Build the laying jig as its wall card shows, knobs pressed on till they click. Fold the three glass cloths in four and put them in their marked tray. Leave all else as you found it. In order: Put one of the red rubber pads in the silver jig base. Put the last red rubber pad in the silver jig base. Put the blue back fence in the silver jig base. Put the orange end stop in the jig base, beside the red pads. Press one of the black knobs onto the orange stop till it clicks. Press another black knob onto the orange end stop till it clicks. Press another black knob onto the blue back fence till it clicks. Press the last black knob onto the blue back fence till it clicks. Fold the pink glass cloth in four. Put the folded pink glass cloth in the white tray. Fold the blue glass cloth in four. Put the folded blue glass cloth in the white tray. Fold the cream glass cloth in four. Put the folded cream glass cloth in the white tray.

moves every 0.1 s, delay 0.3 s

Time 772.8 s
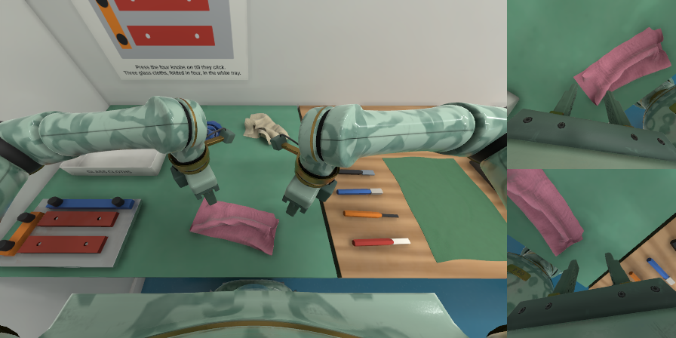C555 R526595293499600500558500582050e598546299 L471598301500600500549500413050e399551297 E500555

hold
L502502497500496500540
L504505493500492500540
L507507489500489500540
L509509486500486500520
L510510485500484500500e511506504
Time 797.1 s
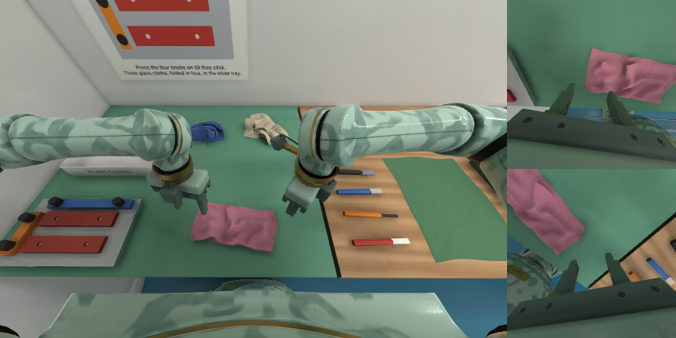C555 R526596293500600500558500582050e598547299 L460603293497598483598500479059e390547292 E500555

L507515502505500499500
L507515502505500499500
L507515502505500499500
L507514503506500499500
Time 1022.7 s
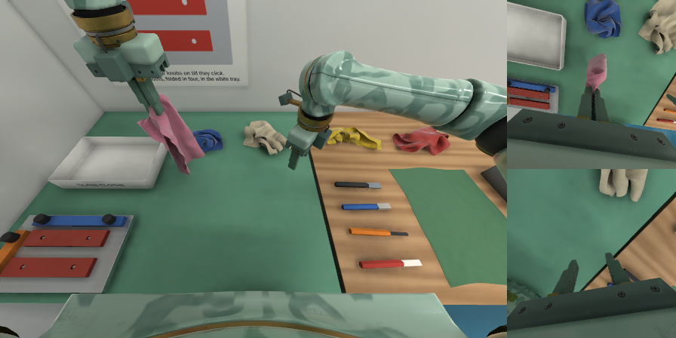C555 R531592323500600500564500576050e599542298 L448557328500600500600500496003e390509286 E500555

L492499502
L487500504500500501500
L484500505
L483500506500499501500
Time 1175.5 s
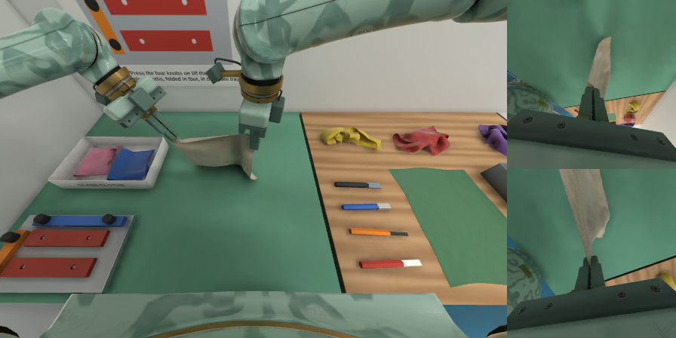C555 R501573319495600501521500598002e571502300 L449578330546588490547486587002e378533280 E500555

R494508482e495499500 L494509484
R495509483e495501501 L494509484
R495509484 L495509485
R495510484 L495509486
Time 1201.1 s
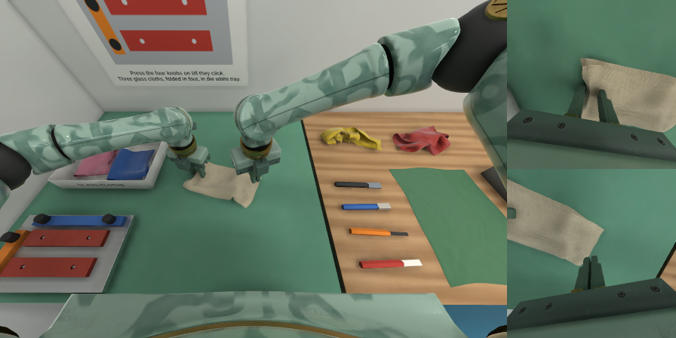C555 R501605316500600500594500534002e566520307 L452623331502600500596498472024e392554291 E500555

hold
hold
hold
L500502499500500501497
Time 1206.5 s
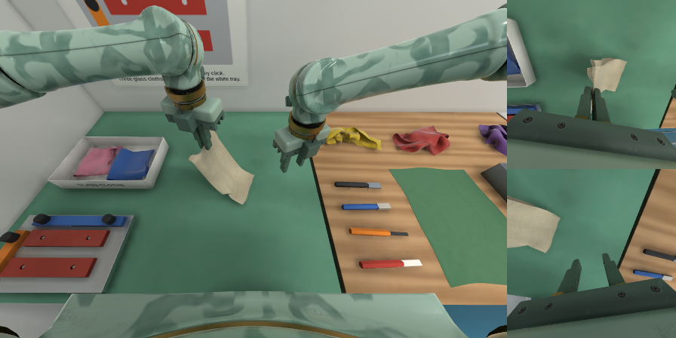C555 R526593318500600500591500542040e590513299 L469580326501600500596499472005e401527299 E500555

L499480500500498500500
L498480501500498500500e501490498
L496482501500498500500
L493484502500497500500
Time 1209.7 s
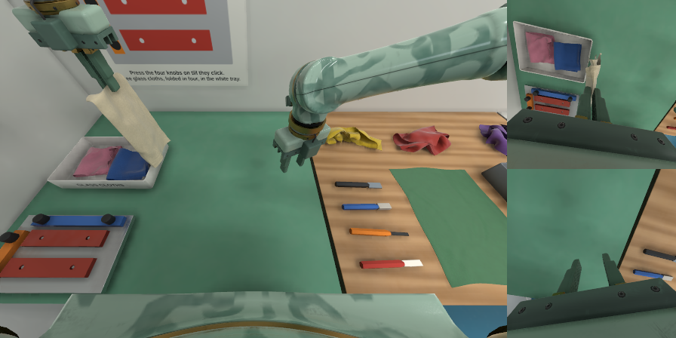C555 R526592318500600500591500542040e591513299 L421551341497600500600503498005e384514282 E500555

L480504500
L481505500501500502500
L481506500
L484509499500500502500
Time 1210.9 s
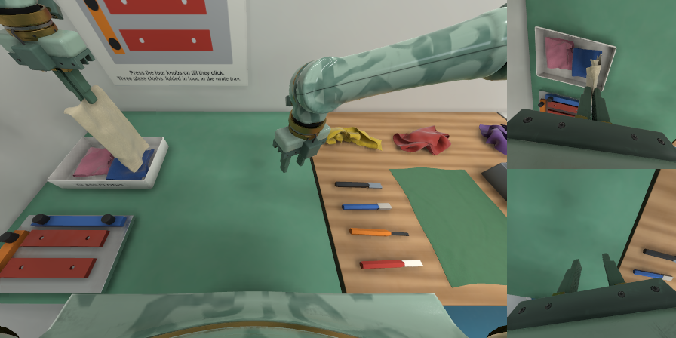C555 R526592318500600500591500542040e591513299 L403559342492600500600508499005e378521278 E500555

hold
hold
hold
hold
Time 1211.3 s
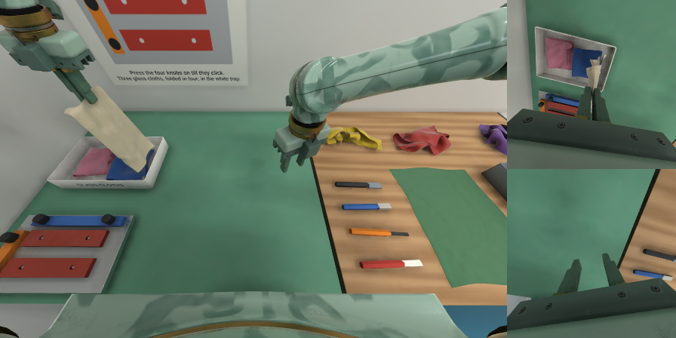C555 R526592318500600500591500542040e591513299 L403559342492600500600508499005e378521278 E500555

hold
hold
hold
hold
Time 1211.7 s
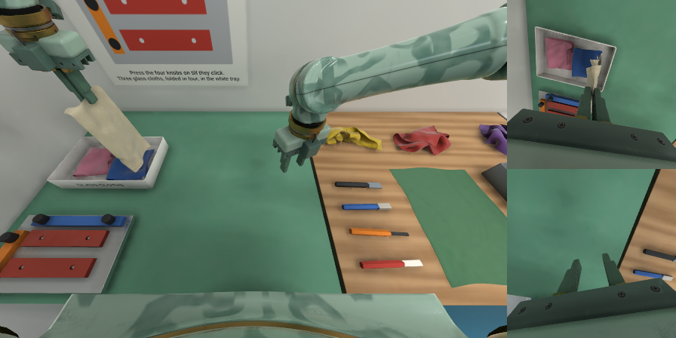C555 R526592318500600500591500542040e591513299 L403559342492600500600508499005e378521278 E500555

L500500499
L499500499
L497502498500500501500
L493505498500500502500
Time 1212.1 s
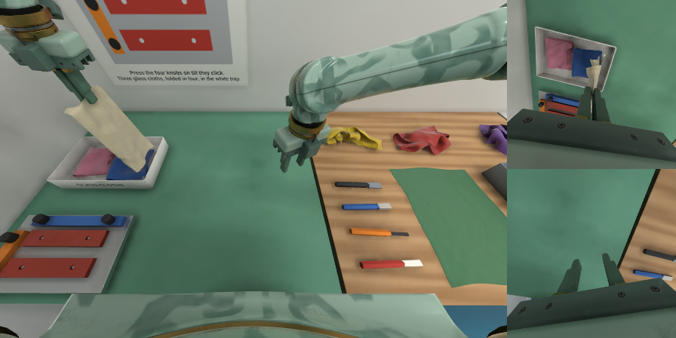C555 R526592318500600500591500542040e591513299 L403559342492600500600508499005e378521278 E500555

L489508497500500503500
L486510497500500504500
L484510497500500504500
L484509498501500505500
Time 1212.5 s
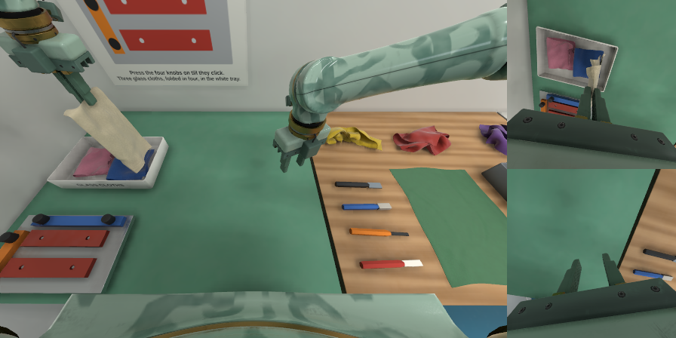C555 R526592318500600500591500542040e591513299 L402560341491600500600509499005e377521277 E500555

L483509499501500505500
L483510499500500505500
L483510500500499505500
L484510500500499505500
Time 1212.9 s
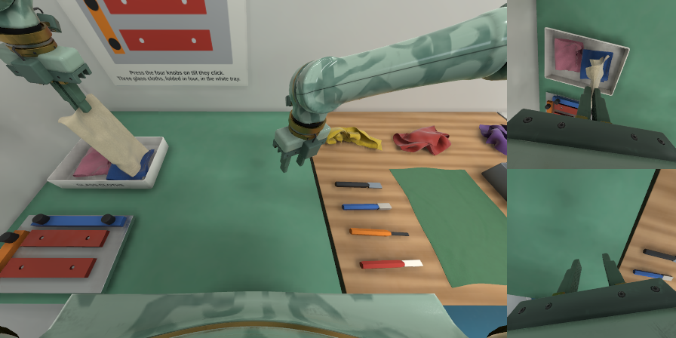C555 R526592318500600500591500542040e591513299 L395565341485599500599515499005e375524275 E500555

L484510499500500505500
L484510499500501505500
L485511499500500505500
L486511500500500505500
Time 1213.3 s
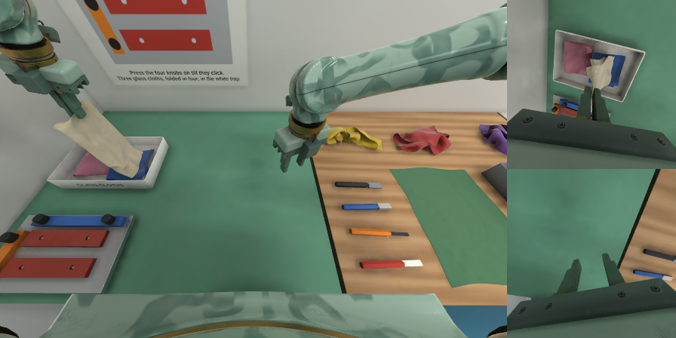C555 R526592318500600500591500542040e591513299 L388569341478597500597522500005e374526274 E500555

L486512500500500505500
L486513499501500505500
L487513499501500504500
L488514500500500504500
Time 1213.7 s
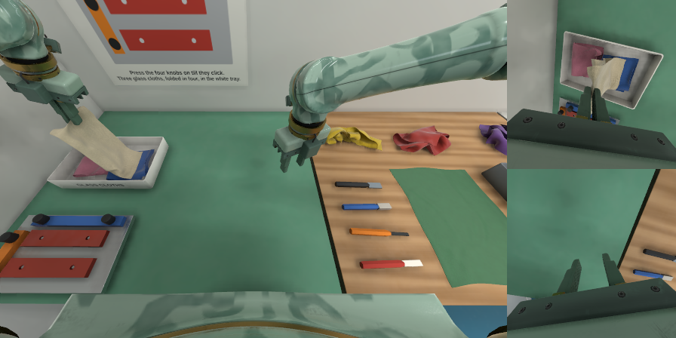C555 R526592318500600500591500542040e591513299 L382573340472596500596528499005e373529273 E500555

L489514500500500504500
L490515499500500504500
L491515499500500503500
L492515499500500502500
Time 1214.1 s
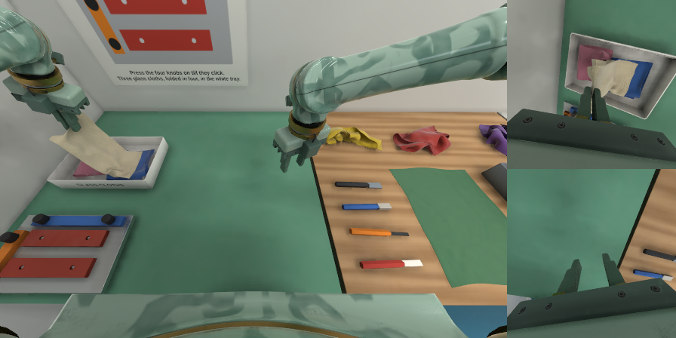C555 R526592318500600500591500542040e591513299 L376580341465594500594535499005e372532272 E500555

L495512500501500502500
L497509500
L499504499500500501500
hold
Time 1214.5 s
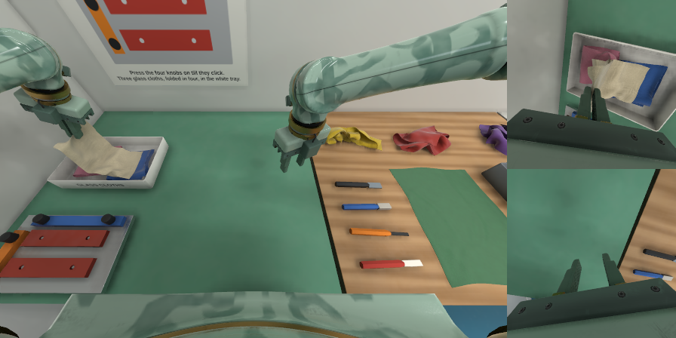C555 R526592318500600500591500542040e591513299 L372587341461592500592539499005e372535272 E500555

hold
hold
hold
hold
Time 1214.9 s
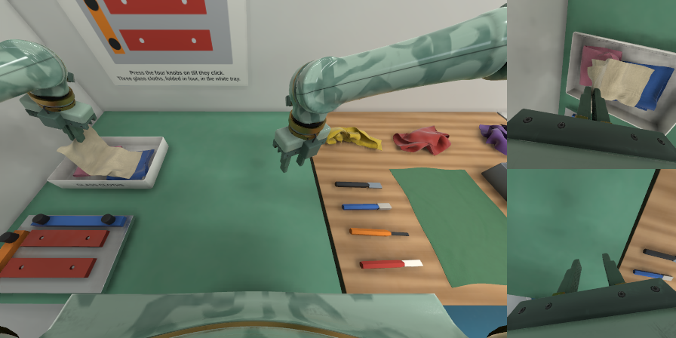C555 R526592318500600500591500542040e591513299 L371589341459591500591541499005e372536271 E500555

L503502500
L506504500500500501500
L510507499500500502500
L513509499500500503500
L514511499500500503500
L514511500500500502500
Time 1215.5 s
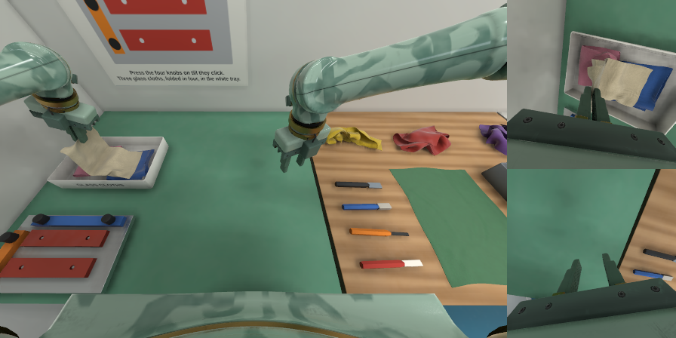C555 R526592318500600500591500542040e591513299 L373590341459591500591541499005e372536272 E500555

L514512500500500502500
L513512499500500502500
L512512499500500502500
L512512499500500502500
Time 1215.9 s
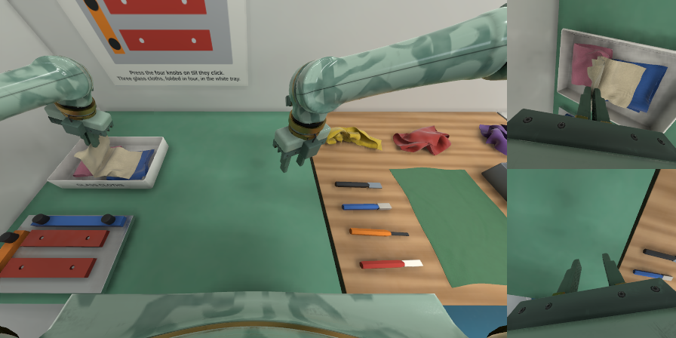C555 R526592318500600500591500542040e591513299 L378595341455589500589545499005e373537274 E500555

L511513500500500502500
L510514500500500502500
L509515499
L509515499500500502500
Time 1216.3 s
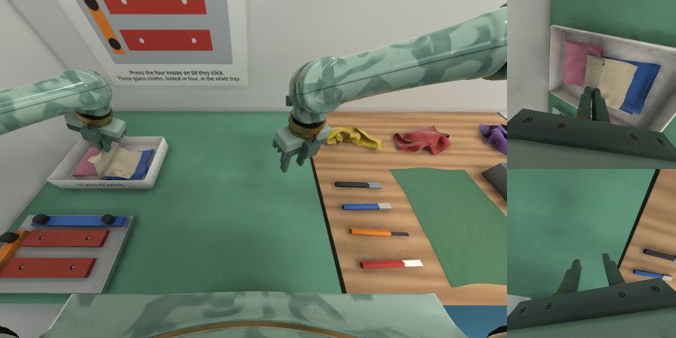C555 R526592318500600500591500542040e591513299 L384601340452588500588548499005e376539277 E500555

L507515500
L506516500
L505513499501500501500
L503509499
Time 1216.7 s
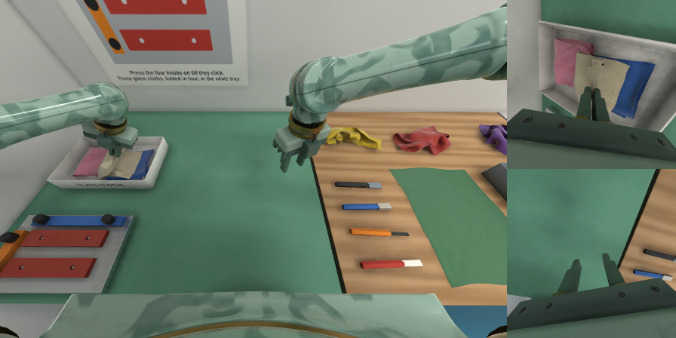C555 R526592318500600500591500542040e591513299 L387607341450586500586550499005e378542280 E500555

L502505499
hold
hold
hold
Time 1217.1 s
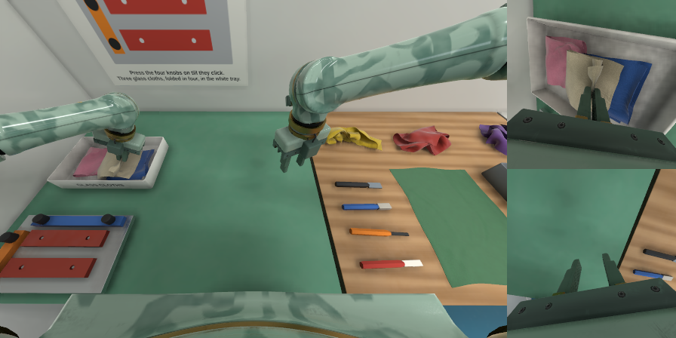C555 R526592318500600500591500542040e591513299 L389612340449586500586551500005e379544282 E500555

L501498500500500499523
L502498500500500497500
L502498500500500497500
L501498499500500497500
hold
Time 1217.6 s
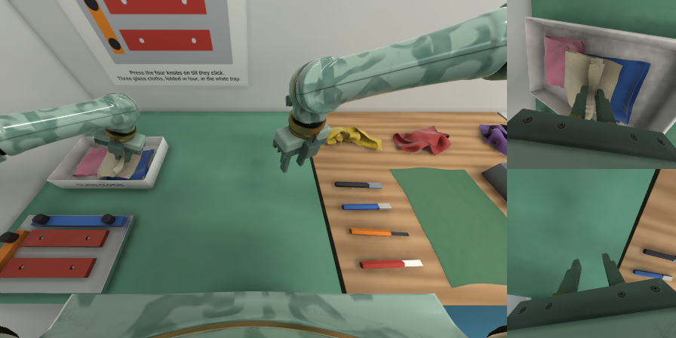C555 R526592318500600500591500542040e591513299 L389612341450586500586550500028e380544282 E500555

L500499499500500499500
hold
hold
hold
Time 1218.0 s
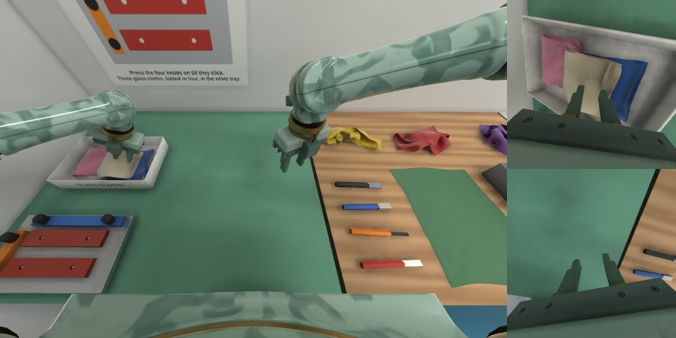C555 R526592318500600500591500542040e591513299 L390612340453588500588547500028e379544281 E500555

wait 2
L501500499500500498500
L502501498500500495500
L503503496500500491500
L504504495500500489500
L505504495500500488500
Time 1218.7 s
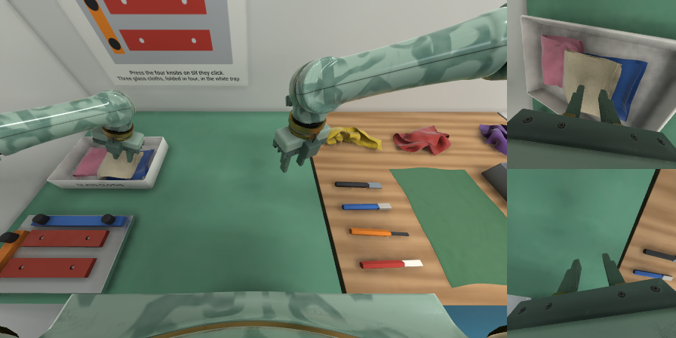C555 R526592318500600500591500542040e591513299 L390612340454589500589546500028e379544281 E500555

L506503495500500488500
L506503495500500488500
L508503496500500488500
L510503496500500488500
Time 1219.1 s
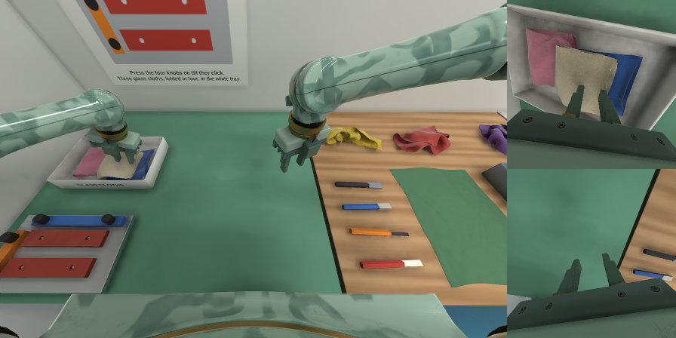C555 R526592318500600500591500542040e591513299 L392614339467594500594533500028e376545277 E500555

L512502496500500488500
L510502497500500490500
L507501498500500493500
L504500499
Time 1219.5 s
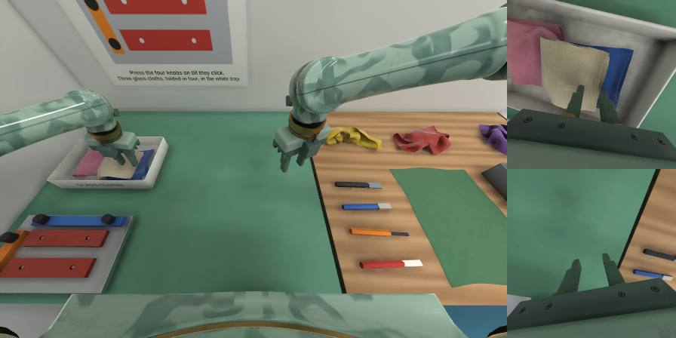C555 R526592318500600500591500542040e591513299 L395615337484599500599516500028e373545273 E500555

hold
hold
hold
L500494499
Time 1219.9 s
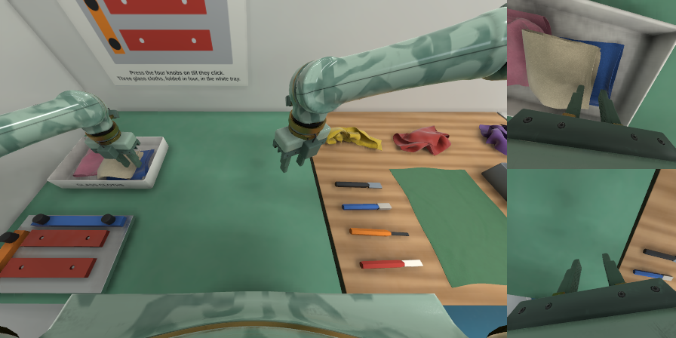C555 R526592318500600500591500542040e591513299 L398616336494600500600506500028e372546272 E500555

L500487499
L500479499
L499474499500500499500
L499471500
L499471499500500499500
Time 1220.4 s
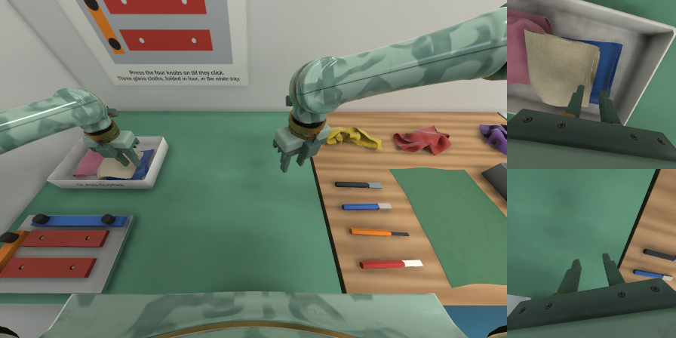C555 R526592318500600500591500542040e591513299 L398613336494600500600506500028e372545271 E500555

L498471499500500499500
L497471499500500499500
L497470499500500498500
L498471499
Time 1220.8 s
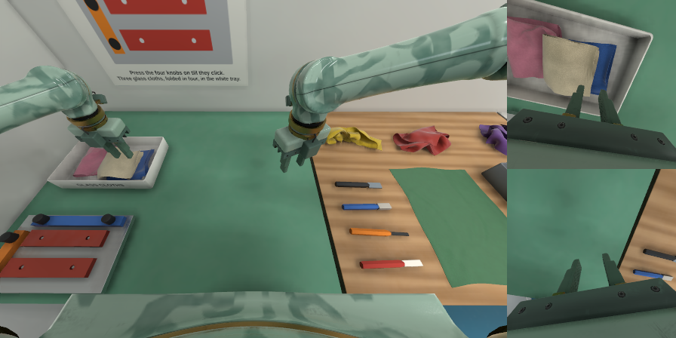C555 R526592318500600500591500542040e591513299 L398602336496600500600504500028e371541270 E500555

L497471499499500498500
L497473499
L498477499500500499500
L499484499500500499500
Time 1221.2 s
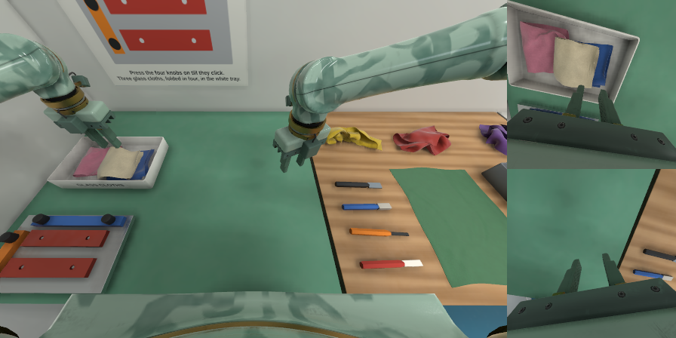C555 R526592318500600500591500542040e591513299 L397590336498600500600502500028e370537269 E500555

L499491499
hold
hold
hold
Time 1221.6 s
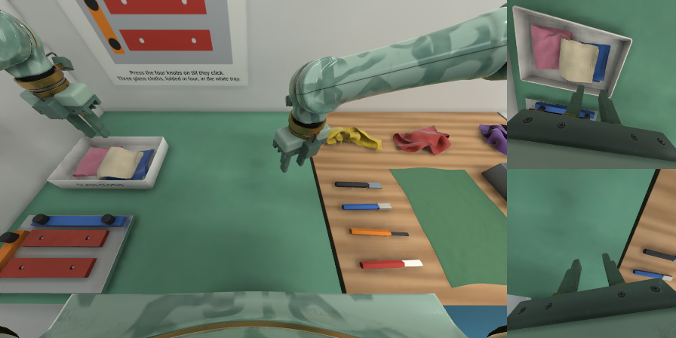C555 R526592318500600500591500542040e591513299 L396580336500600500600500500028e370534268 E500555

hold
R501497499500501500540 L505498497500497500540
R501494499500501500540 L511497494500494500540
R502490498500502500540 L519495489500491500540
R502487497500504500530 L523494486500488500540
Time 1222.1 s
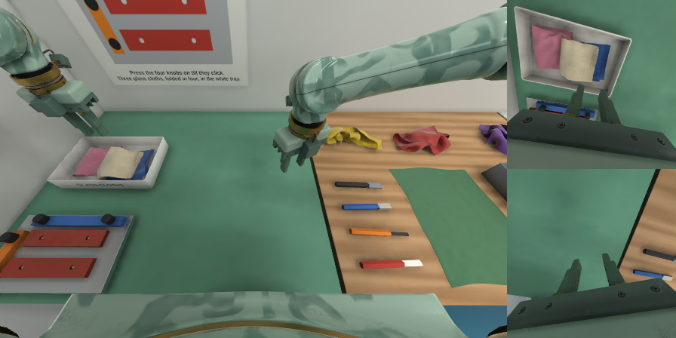C555 R526592318500600500591500542040e591513299 L396580336500600500600500500028e370533268 E500555

R502485497500504500500 L525493485500486500530
R502486497500504500500 L525494486500486500500
R502486498500504500500 L526494486500486500500
R502486498500504500500 L526494486499486499500
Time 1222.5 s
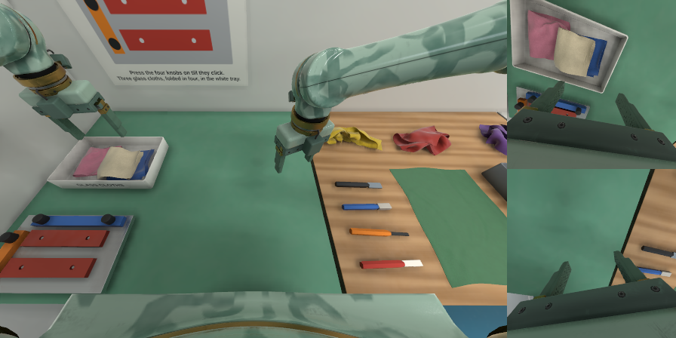C555 R526589318500600500592500538080e591510297 L403578332500600500599500512108e370532268 E500555

R502486498500504500500 L526494485499487499500
R502486497500504500500 L526493485500487500500
R502485497500504500500 L526493485500486500500
R502486498500504500500 L525493486499486499500
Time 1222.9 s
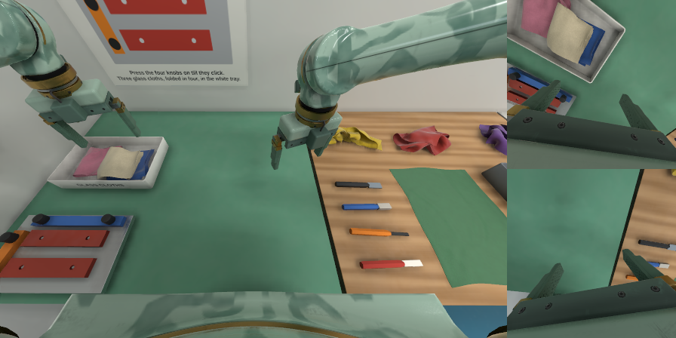C555 R527583317500600500594500533110e592506295 L413576326500600500594500533110e370530268 E500555

R502489498 L520495489499489499500
R501492499500502500500 L514497492500492500500
R500495499 L508498495
hold
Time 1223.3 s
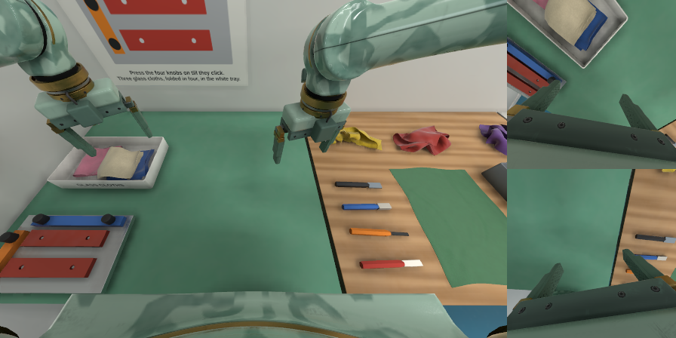C555 R528577316500600500596500527110e593502293 L424573320500600500586500551110e372526271 E500555

hold
hold
hold
hold
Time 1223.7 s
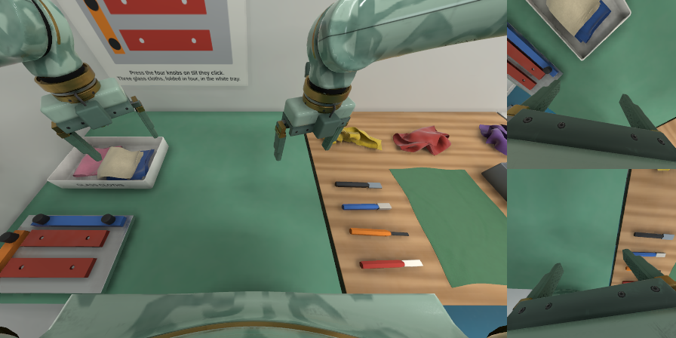C555 R528575316500600500597500525110e594501292 L428572318500600500582500557110e373525272 E500555

hold
hold
hold
hold
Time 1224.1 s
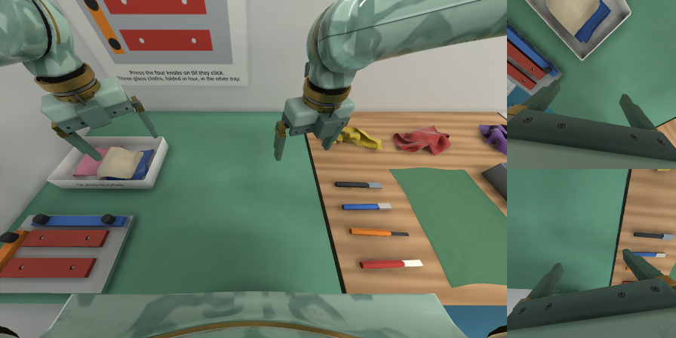C555 R528575316500600500597500526110e594501292 L428572318500600500582500557110e373525272 E500555

hold
hold
hold
hold
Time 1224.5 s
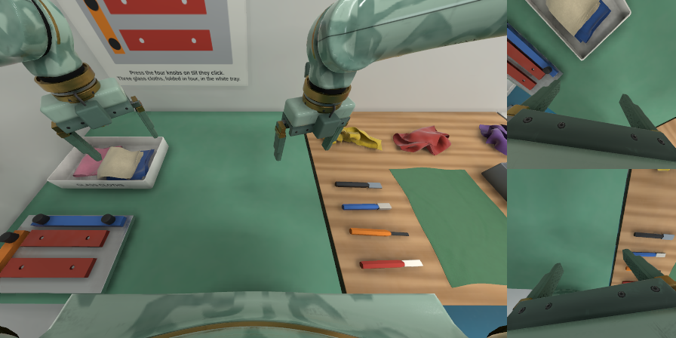C555 R528575316500600500597500526110e594501292 L428572318500600500582500557110e373525271 E500555

done
